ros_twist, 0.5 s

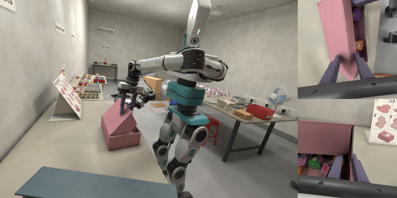R 499 -76 856, 90 3 -44, 0 -100 -6, 25. L 503 101 924, 11 1 -99, -99 -7 -11, 44. Base. Camera 704 784 1236, -42 -86 -29, -91 40 13

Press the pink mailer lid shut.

right_twist: {linear: {x: -0.095, y: -0.086, z: 0.057}, angular: {x: -0.06, y: 0.65, z: 0.00}}
right_gripper: {position: 0.025}
left_twist: {linear: {x: 0.000, y: 0.000, z: 0.000}, angular: {x: 0.00, y: 0.00, z: 0.00}}
left_gripper: {position: 0.043}
cmd_vel: {linear: {x: 0.000, y: 0.000}, angular: {z: 0.000}}
